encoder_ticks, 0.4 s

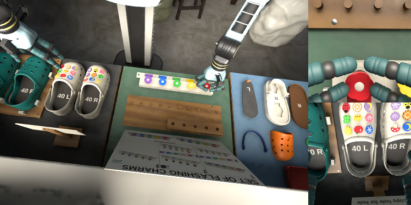R joints 106 51 -92 103 -78 98 142, 465 -210 240, 0 0 -100, 0 100 0, 112, tips 19 -66 131, 19 66 131, -19 66 131, -19 -66 131. L joints 82 104 -105 126 -113 54 -59, 376 426 47, 33 2 -94, 5 -100 0, 6, tips 19 12 106, 19 -10 105, -19 -20 110, -19 20 110. Torso joints 634. Base. Camera 735 189 710, -36 1 -93, -15 99 6
3252,2628,999,3215,1161,3159,3666,112,19,-66,131,19,66,131,-19,66,131,-19,-66,131,2983,3236,855,3480,764,2657,1378,6,19,12,106,19,-10,105,-19,-20,110,-19,20,110,634,0,0,2048

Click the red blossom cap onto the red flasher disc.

3252,2628,999,3215,1160,3159,3666,112,19,-66,131,19,66,131,-19,66,131,-19,-66,131,2973,3227,842,3473,748,2638,1388,6,19,12,106,19,-10,106,-19,-10,105,-19,11,105,634,0,0,2048
